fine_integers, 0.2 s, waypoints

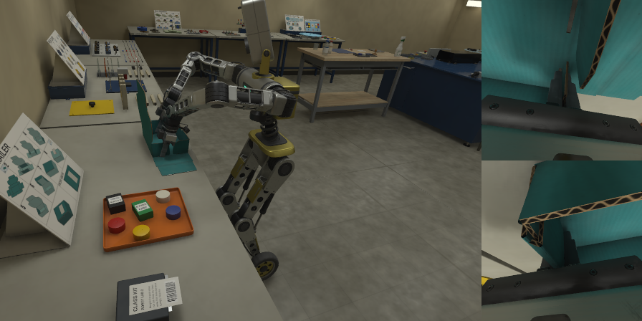R 490 -247 26, 46 1 -89, -5 100 -1, 9. L 509 1 17, 30 0 -95, 0 100 0, 2. Base. Camera 704 1223 708, -38 -78 -50, -92 39 9
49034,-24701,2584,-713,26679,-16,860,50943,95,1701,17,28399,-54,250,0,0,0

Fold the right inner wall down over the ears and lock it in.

49215,-24657,775,-777,26513,-376,577,50925,313,404,62,28503,-26,386,3,10,4
